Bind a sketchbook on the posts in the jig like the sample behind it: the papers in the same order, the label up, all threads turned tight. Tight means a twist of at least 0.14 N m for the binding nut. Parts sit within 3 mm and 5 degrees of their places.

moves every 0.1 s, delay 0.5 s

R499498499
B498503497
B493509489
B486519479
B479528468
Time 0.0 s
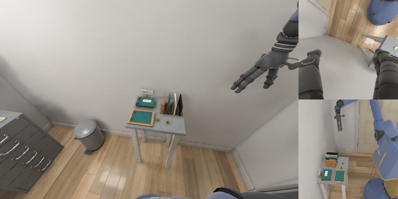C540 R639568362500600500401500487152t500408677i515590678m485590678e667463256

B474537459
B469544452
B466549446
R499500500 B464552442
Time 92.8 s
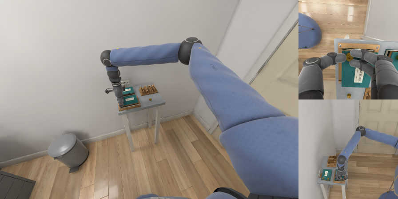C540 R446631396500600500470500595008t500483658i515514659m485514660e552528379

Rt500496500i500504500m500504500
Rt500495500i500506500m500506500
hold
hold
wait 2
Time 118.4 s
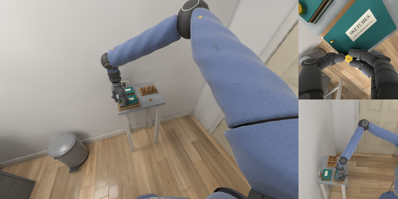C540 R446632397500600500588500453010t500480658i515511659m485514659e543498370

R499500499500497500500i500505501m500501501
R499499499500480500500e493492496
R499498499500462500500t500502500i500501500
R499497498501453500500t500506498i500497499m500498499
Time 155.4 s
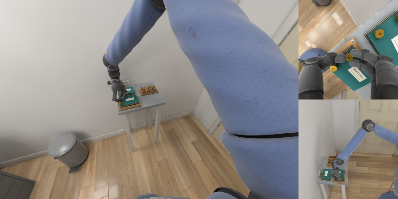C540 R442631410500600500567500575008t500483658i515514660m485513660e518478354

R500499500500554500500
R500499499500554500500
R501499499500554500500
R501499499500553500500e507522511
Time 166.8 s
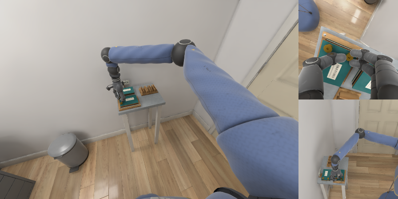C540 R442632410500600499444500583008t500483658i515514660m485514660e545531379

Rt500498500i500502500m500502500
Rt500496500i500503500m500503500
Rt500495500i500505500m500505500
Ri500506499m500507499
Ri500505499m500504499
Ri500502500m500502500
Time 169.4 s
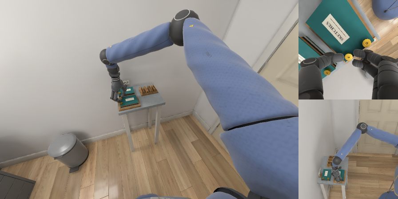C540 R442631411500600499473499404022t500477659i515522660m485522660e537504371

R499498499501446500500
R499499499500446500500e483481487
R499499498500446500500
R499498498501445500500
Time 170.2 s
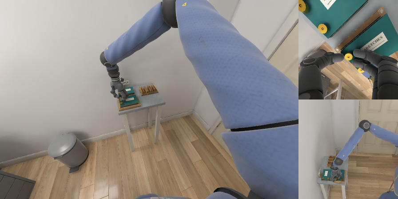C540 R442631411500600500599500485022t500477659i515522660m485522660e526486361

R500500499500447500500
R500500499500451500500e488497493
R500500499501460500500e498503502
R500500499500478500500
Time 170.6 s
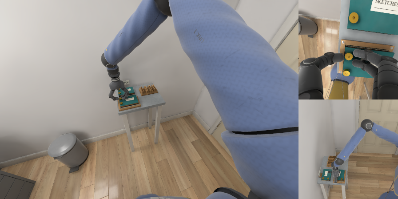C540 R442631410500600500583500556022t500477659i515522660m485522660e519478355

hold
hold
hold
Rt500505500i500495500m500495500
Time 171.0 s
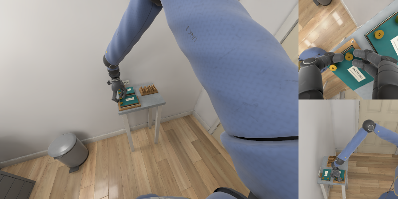C540 R442631411499600500526500597022t500477659i515522660m485522660e513474350

hold
Ri500495500m500495500
Rt500503500i500495500m500495500
Rt500498500i500495500m500495500
Ri500495500m500495500
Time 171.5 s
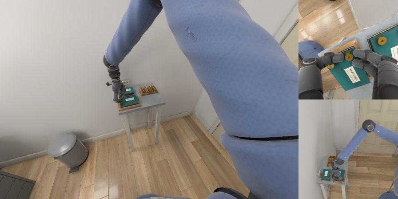C540 R442631410499600500520500598022t500477659i515522660m485522660e513475350

Rt500501498i500499499m500499499
Rt500505498i500498498m500498498
Rt500507497i500497497m500497497
Rt500504498i500497498m500497498
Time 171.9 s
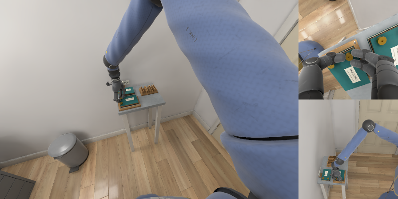C540 R442631410499600500520500598011t500482659i515516660m485516660e513475350

R499498499501509500500i500496498m500496498
R499498499500530500500t500503499
R499499499500548500500
R499499500500555500500t500504498i500495498
R499499499500556500500t500505498m500495498
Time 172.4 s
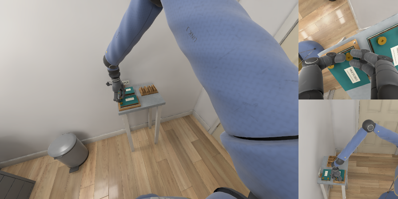C540 R442631410499600500520500598009t500483658i515515660m485514660e513475350

R500499499500557500500i500495498
R500499499500556500500
R500499499500555500500
R500499499500554500500e511523514
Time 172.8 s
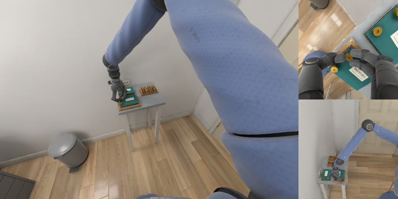C540 R442631410500600500565500576009t500482658i515515660m485514660e520480356

R500499499500553500500
R500499499500553500500
R500499499500554500500e509524512
R500499499500554500500
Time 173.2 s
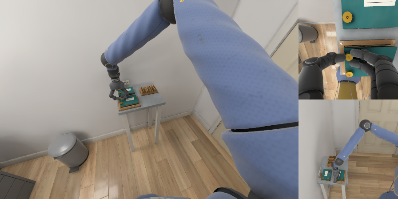C540 R442631411500600501600500492009t500482658i515514660m485513660e528489363

R500499499500553500500
R500499498500551500500e507523509
R500500498500551500500
R500499498500551500500
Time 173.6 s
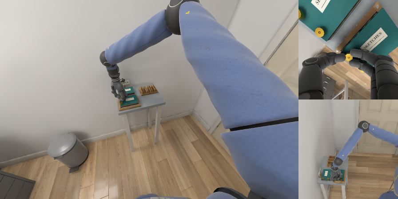C540 R442631411500600501571500430009t500482659i515514660m485513660e534497368

R500499498500551500500e506523508
R500500498500551500500
R500500498500551500500e505520506
R500500498500551501500
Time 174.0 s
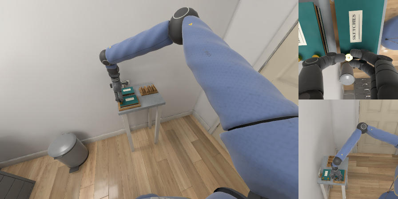C540 R442631411501600500501500400009t500482659i515513660m485513660e538506372

R500499498500551500500
R500499498500550500500e503518504
R499499498500549500500
R499499498500549500500
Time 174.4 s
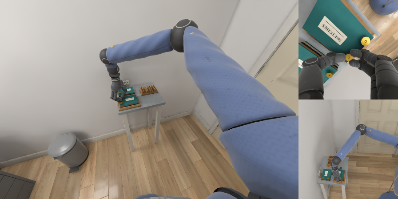C540 R442631411501600499431500428009t500482658i515513660m485513660e541515375

R499499498500549500500e502515503
R499500498501549500500
R499499498501549500500
R499499498500541500500
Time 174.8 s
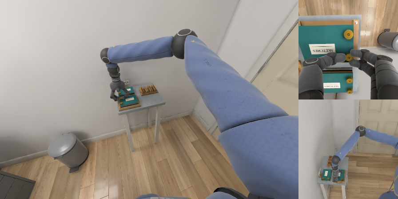C540 R442631411500600499400500504008t500483658i515514660m485514660e543522377

R500500499500522500500
Rm500494496
R500499499
R500499499500500500500
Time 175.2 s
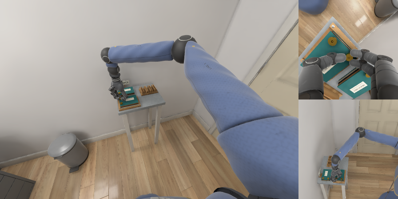C540 R442631410499600500428500570009t500483658i515514660m485514661e545529378

hold
Rt500503499i500498499m500496498
Rt500501500i500499500m500499500
Rt500499500i500501500m500501500
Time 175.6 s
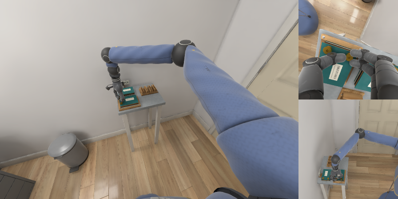C540 R442631410499600500443500582009t500483658i515514660m485515660e545531379

Rt500497500i500503500m500502500
Rt500496500i500504500m500503500
Rt500494501i500506500m500506500
Rt500497500i500506500
Ri500505500
Ri500502500
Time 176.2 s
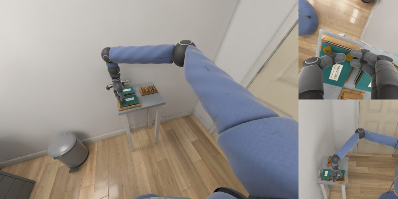C540 R442631410499600499444500583012t500481659i515515660m485516661e545531379

Rt500499500m500500499
R499499498500493500500i500499500e496488498
R499498499500476500500e494473495
R499496499501461500500
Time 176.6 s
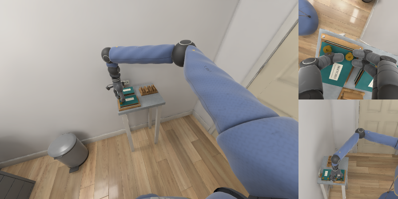C540 R442631410499600500444500583022t500477658i515523660m485522661e545531379

R500496500501454500500
R500497500500452500500
R500498500500451500500e493485496
R500499500500451500500
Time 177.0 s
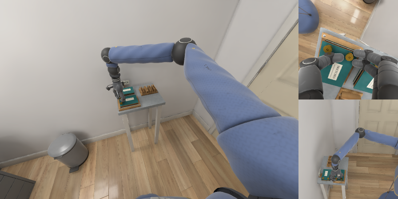C540 R442631410499600499426500567023t500477658i515522660m485522660e544525378

R499498499500451500500
R498499499500450500500e490483494
R499499500501450499500
R499498499501453499500
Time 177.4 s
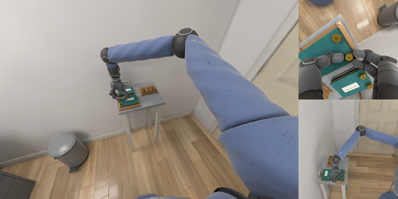C540 R442630411500600499400500501023t500476659i515522660m485522660e542517376

R499498499500456500500
R499499500500456500500e495493497
R499499500500453500500
R499499499500450500500
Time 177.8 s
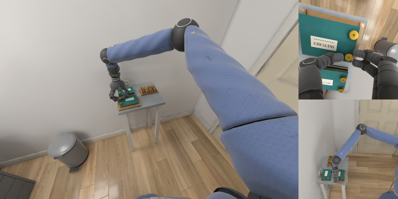C540 R442630411501600500426500433023t500476659i515522660m485522660e539509373

R498498499500448500500
R499498498500447500500e486481490
R499499498501447500500
R499498498501447500500
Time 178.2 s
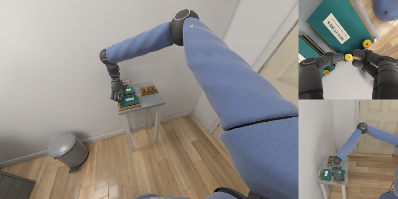C540 R442631411501600500476500403023t500476659i515522660m485522660e537504371

R499498499500446500500e485481488
R499499499500446500500
R499498498500446500500
R499498498500445500500
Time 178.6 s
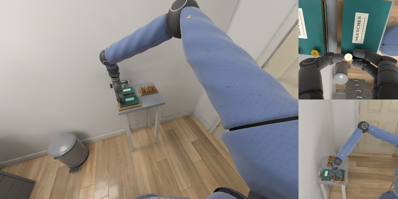C540 R442630411501600500552500415023t500476659i515522660m485522660e532495367

R499499498500444500500e481483485
R500499499501443500500
R500500498501443500500
R500501498500445500500
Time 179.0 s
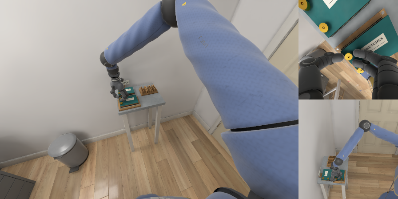C540 R442630411500600500598500479023t500476659i515522660m485522660e526486361

R499502499500463500500
R499505499500485500500e497506502
R500504500
hold
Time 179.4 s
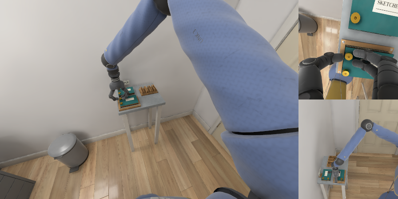C540 R442631410500600501580499559023t500476659i515522660m485522660e518478354

Rt500500501m500501501
hold
Rt500502501i500498501m500499501
Rt500505501i500496501m500496501
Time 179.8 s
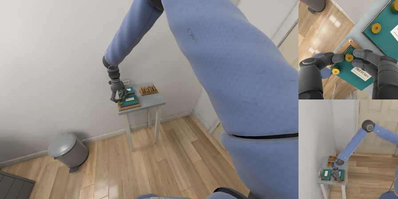C540 R442632411500600501556500583022t500476658i515521660m485521659e515477352

hold
R499502498t500504500i500495500m500496500
Rt500498500i500495500m500495500
Ri500495500
Ri500501500m500496500
Rm500496501
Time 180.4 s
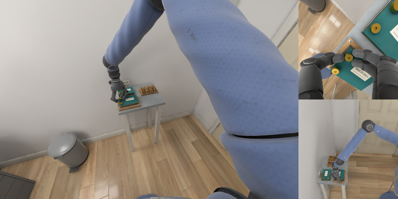C540 R442632411500600501556500583016t500480659i515518660m485518660e515477352

Rm500496501
Rt500504499i500497499m500499500
Rt500509496i500492497m500496497
Rt500514493i500489495m500492495
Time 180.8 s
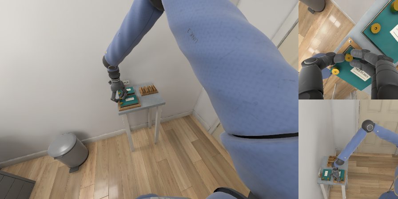C540 R442632411500600501556499583012t500479658i515515660m485514659e515477352

R499501498500502500500m500491496
R499500499500515500500i500490496m500491496e517517517
R499500499500531501500e535535533
R499500500500540501500i500490496e542548539
R500500499499543500500m500490496e532546531
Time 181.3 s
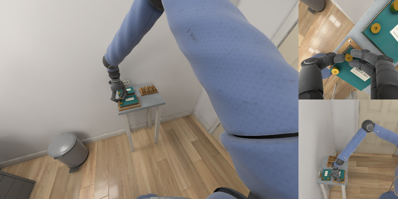C540 R442632411500600501556500583009t500482657i515514659m485512658e515477352

R500500499499544500500
R500500499500543499500
R500500498500541499500
R500500499500538500500
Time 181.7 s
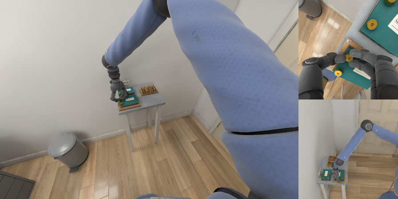C540 R441632411499600501578500563007t500483657i515512659m485512658e527488363

R500500499500533500500
R500500499500527500500
R500500499500521500500
R500500499500515500500
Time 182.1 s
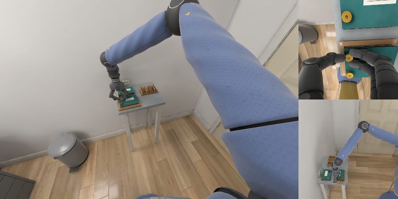C540 R441632411500600501600500506006t500483657i515512659m485512659e533498368

R500500499500509500500
hold
hold
R500500499501501500500t500510495i500494497m500492496
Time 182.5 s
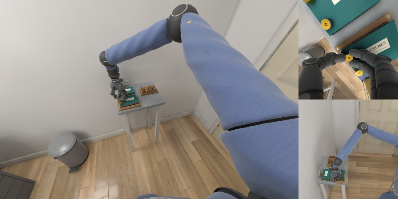C540 R441632411500600500593500462006t500482657i515511659m485512659e535503371

Rt500504498i500497499m500496499
Rt500499500i500501500m500501500
Rt500498500i500502500m500502500
Rt500497500i500503500m500503500
